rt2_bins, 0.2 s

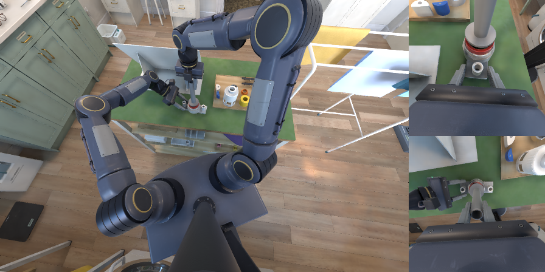R 490 -123 188, 0 0 -100, -50 -87 0, 25. L 524 -72 18, -39 -59 -71, -83 55 0, 51. Base. Camera 28 -20 698, 36 -13 -92, -34 -94 0

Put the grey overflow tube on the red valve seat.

0 128 128 122 128 128 128 255 128 128 128 128 128 128 159 128 128 128
